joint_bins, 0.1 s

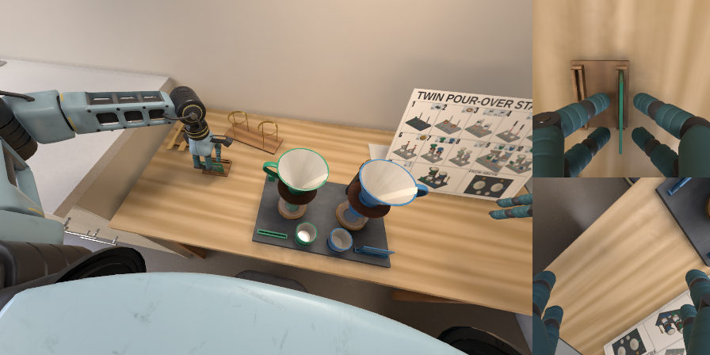R joints 94 107 -73 124 101 -107 -32, 301 -441 1021, 0 0 -100, 63 78 0, 112, tips 19 -66 131, 19 66 132, -19 66 132, -19 -66 131. L joints 98 60 -114 107 -91 73 -131, 451 270 844, 0 0 -100, -100 -4 0, 20, tips 18 18 131, 19 -18 131, -19 -18 131, -19 18 131. Torso joints 654. Base. Head 12 57. Camera 121 13 1340, 53 11 -84, 20 -98 0

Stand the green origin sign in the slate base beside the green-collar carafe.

128 128 128 128 128 128 128 254 128 128 128 128 128 128 128 128 128 128 128 128 128 128 128 128 128 128 128 46 128 128 128 128 128 128 128 128 128 128 128 128 128 128 128 128 128 128
